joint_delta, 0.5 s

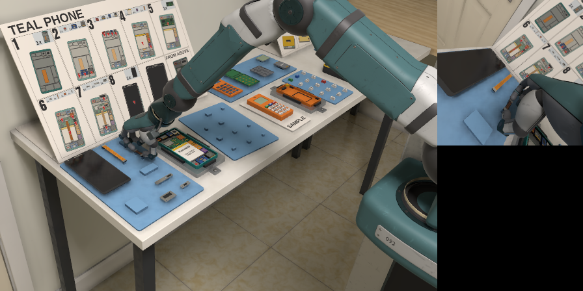R joints 80 55 87 1 -2, 194 -649 808, -2 -1 -100, 20 -98 0, 15, tips 17 25 106, 17 67 107, 6 44 72. Torso joints 628. Base. Camera 746 112 1507, -61 -55 -58, -70 71 7

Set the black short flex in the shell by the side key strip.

R500461512527500485t500502499i500497499m500500495 B500500500
